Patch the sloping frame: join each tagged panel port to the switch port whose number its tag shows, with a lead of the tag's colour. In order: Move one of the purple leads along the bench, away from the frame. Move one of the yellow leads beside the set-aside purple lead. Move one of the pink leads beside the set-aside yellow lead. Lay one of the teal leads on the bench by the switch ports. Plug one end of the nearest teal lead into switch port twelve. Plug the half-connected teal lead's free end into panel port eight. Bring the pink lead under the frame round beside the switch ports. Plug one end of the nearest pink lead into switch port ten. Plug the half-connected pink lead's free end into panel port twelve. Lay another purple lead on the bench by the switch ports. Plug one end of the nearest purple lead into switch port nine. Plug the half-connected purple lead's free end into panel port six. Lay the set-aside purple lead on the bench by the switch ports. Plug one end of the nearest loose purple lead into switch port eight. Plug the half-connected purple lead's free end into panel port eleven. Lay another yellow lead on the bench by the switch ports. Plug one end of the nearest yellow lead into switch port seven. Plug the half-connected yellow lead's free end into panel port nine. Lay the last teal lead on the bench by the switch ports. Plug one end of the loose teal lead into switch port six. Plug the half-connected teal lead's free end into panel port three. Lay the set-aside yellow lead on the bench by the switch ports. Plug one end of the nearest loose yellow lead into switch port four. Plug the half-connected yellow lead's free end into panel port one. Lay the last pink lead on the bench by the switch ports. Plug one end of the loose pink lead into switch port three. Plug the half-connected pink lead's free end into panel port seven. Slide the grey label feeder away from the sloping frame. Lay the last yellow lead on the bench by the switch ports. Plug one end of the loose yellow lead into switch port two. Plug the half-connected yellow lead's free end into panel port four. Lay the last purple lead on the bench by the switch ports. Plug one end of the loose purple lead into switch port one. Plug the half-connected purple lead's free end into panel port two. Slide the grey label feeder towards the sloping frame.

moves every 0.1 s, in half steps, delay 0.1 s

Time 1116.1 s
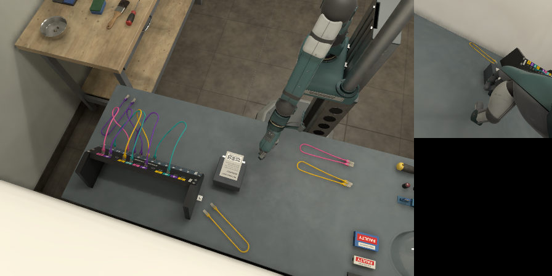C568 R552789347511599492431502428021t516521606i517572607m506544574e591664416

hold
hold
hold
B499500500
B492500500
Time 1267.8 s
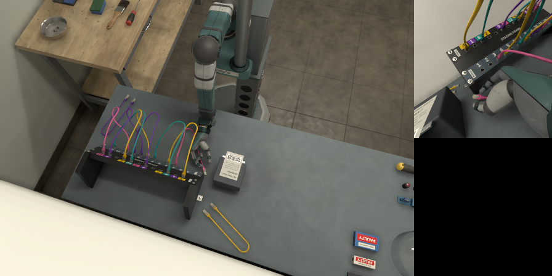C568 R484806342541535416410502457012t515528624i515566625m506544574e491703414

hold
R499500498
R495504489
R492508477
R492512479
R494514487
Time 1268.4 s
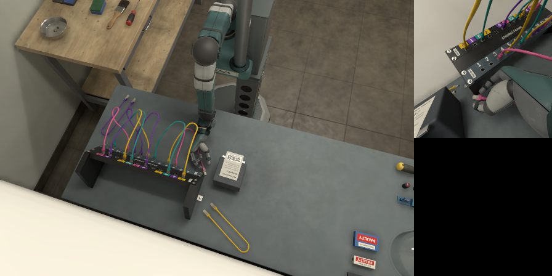C568 R483807340541535416410502457012t515528624i515566625m506544574e491704413

R496516495
R497516499500500500500
hold
hold
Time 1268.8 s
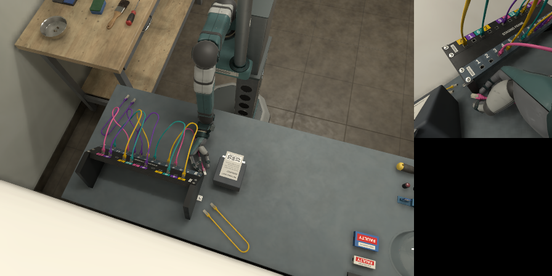C568 R482810337541535416410502457012t515528624i515566625m506544574e490708412

Rt500501500
Rt500505499i500496499m500500499
Rt501508498i501492498m500500497
Rt501509498i501491498
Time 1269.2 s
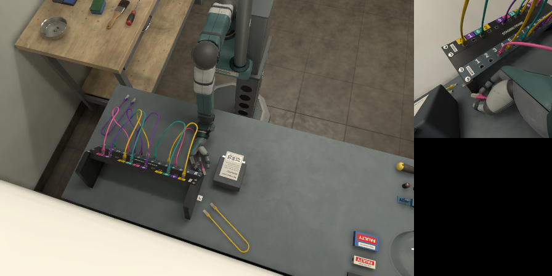C568 R482810337541535416410501457011t515529624i515565625m506544574e490708412

R501502502t500496501i500503501m500500501
R501504502i499506502
Rt499492502i499507502m500500503
Rt499496501m500500503
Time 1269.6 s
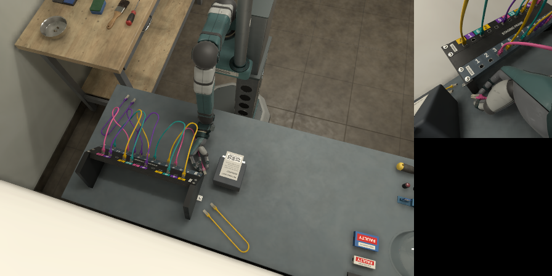C568 R482810338541535416410501457008t516531624i516563625m506543573e490708412

R500500500
Ri499503500
Rm499501502
Rt500501500
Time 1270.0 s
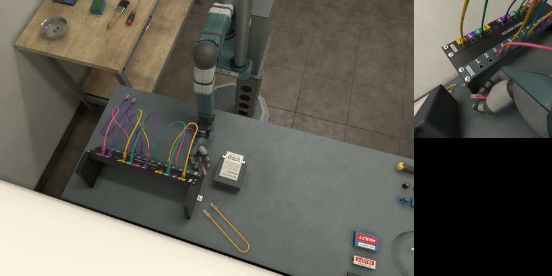C568 R482810338541535416410501457013t515527625i515566626m506543575e490708412

Ri499501500
hold
R499502498t500506500i500496500m501500500
R499504498i500495500m500500499
R499506498i500495500m500500499
Rt499505500i500494500
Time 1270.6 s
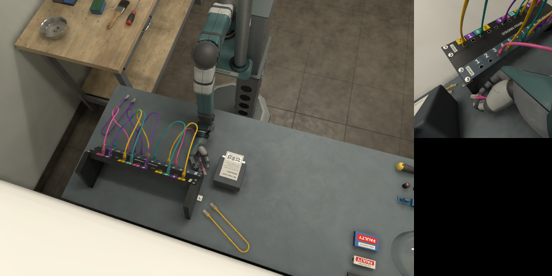C568 R482810338540535416410501457008t516531625i515564626m506544575e490708412

Rt499505500i500494500
Rt499505500i500494500
Rt499502499
Rt500509497i501490497m500500499
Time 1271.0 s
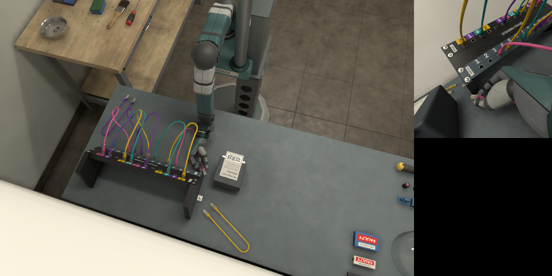C568 R482810337540535415410501457002t516535625i516560626m506544574e490708412

Rt500515495i502484495m500500497
Rt501519494i503481493
Rm500500497
Rm500500497
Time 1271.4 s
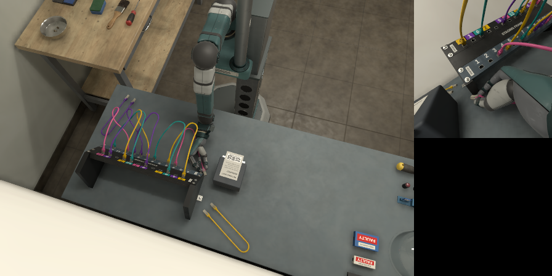C568 R482810337540535415410501457000t516536625i516558626m506544572e490708412

Rm500500497
Rm500500497
R502504504
R499498507500500500500m500500497
R497490512500502500500
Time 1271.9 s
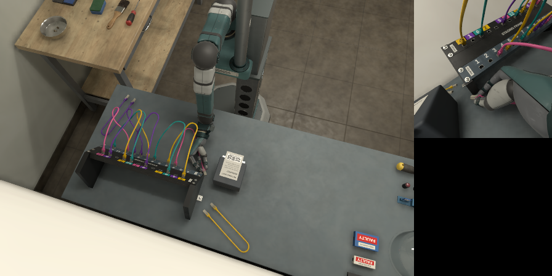C568 R482810337540535415410501457000t516536625i516558626m506545569e490708412

R493482519
R497470517502502499500t500514495i502486495m500500497
R507456510505498502500t500510497i501490497
R518444505508496503500i502490497m500500497
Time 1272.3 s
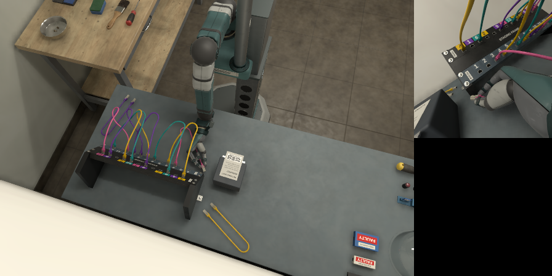C568 R481807341539535415409501458000t515536625i516558626m506545567e490704414

R526434499509494505500
R529428495508492503500
R528424493506492504500
R527424492506494504500
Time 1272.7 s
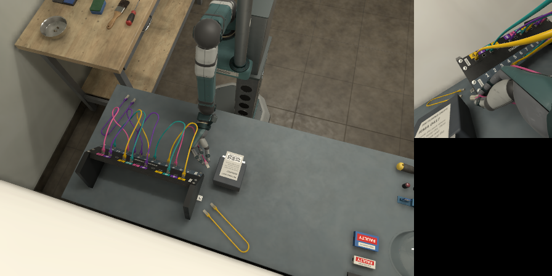C568 R486792341542542419411502454001t515536625i516559626m506545564e493690420

R524428491505494502500
R521440492503496501500
R515456495503496501500
R512472497
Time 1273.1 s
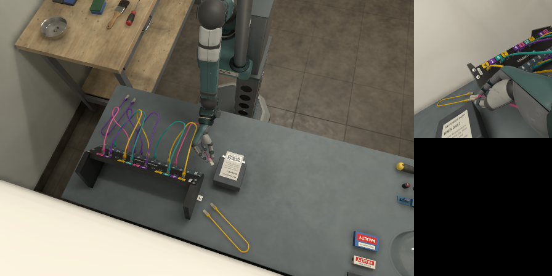C568 R490779339544545422413502451001t515536625i516559626m506545564e497677428

R505486497
hold
hold
hold
hold
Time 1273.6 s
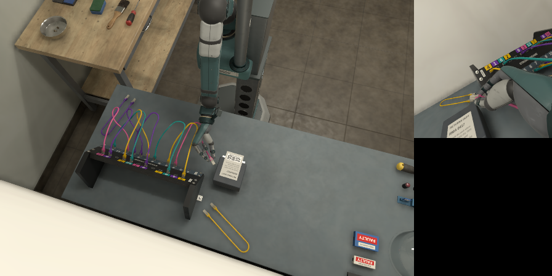C568 R491776339545545423413502450001t515536625i516559626m506545564e498675431

B495500500
B484500500
B468500499
B454500499
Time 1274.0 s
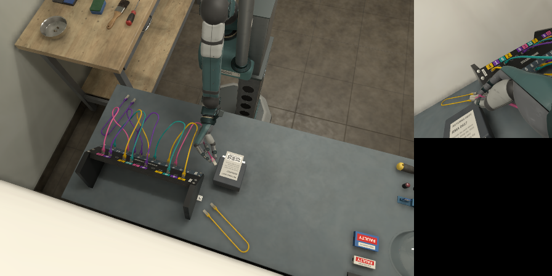C568 R495776338545545423413502450001t515536625i516559626m506545564e501675430

B444500499
B440500499
B442500499
B449500499
